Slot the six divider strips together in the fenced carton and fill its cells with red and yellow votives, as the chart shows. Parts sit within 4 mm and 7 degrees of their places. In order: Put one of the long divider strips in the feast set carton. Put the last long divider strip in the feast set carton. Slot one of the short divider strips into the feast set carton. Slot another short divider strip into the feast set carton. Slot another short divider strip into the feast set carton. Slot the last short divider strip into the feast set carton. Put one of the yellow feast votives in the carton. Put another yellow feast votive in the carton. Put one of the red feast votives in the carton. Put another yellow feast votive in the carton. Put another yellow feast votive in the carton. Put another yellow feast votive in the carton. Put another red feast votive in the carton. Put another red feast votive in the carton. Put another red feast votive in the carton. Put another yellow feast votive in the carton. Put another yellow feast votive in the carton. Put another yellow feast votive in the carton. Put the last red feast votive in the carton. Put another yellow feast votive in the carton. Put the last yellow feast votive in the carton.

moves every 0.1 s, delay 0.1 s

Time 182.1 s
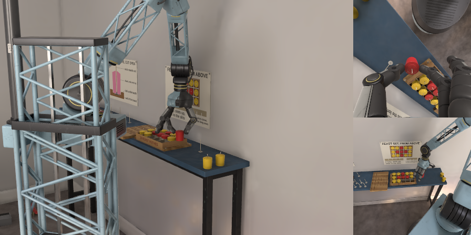C513 R500631757498600500402498519034t500470676i530595677m500527678r470595676e489475684

R464500540e499503532
R465499539e499504532
R466500539e497505533
R466501539e496506534
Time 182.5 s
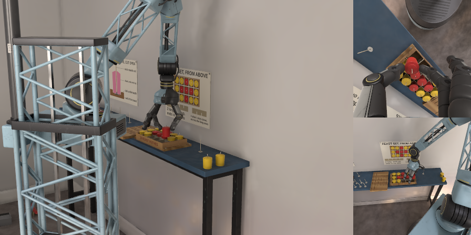C513 R486631772497600500402498519034t500470676i530594677m500527678r470595676e488476695

R468502536e496507532
R477504526e498506525
R486505516e499505517
R493503507e500503507
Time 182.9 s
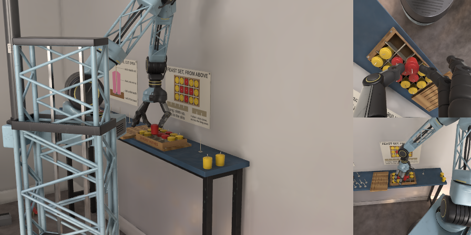C513 R473633788497600500402497519034t500470676i530594677m500527678r470595676e486479711

Re500501501
hold
hold
hold
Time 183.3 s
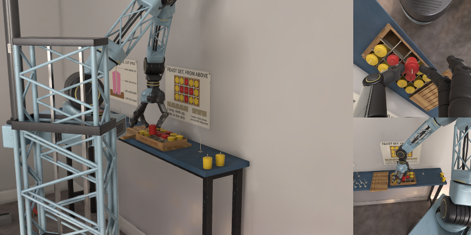C513 R471633789497600500402497519034t500470676i530594677m500527678r470595676e486479711

R500505499
R500511499
R500516499
R501517499
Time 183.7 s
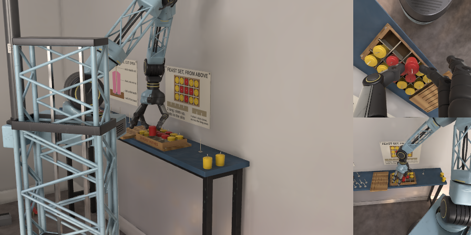C513 R471635789497600500402497519034t500470676i530594677m500527678r470595676e487480713

R500515500
R500513500t500506499m500492498
R500508500t500502499m500497499
R500503499t500499500m500501500
